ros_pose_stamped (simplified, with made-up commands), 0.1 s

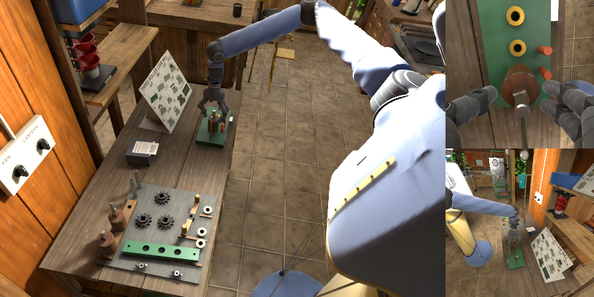R 728 -535 146, -3 2 -100, -100 -1 3, 64, tips 0 -44 176, 15 42 178, -15 42 178. Base. Camera 396 560 1116, 16 -67 -73, -95 -31 7
pose: {position: {x: 0.7280, y: -0.5350, z: 0.1460}, orientation: {x: 0.709, y: -0.705, z: -0.018, w: 0.000}}
gripper: {position: 0.0637}
thumb: {thumb_x: 0.0000, thumb_y: -0.0438, thumb_z: 0.1763}
index: {index_x: 0.0152, index_y: 0.0423, index_z: 0.1781}
middle: {middle_x: -0.0152, middle_y: 0.0424, middle_z: 0.1782}
base: {forward: 0.0000, left: 0.0000, turn_left: 0.000}

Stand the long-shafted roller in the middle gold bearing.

pose: {position: {x: 0.7273, y: -0.4901, z: 0.1560}, orientation: {x: 0.710, y: -0.704, z: -0.019, w: 0.001}}
gripper: {position: 0.0647}
thumb: {thumb_x: 0.0000, thumb_y: -0.0445, thumb_z: 0.1764}
index: {index_x: 0.0152, index_y: 0.0427, index_z: 0.1781}
middle: {middle_x: -0.0152, middle_y: 0.0427, middle_z: 0.1783}
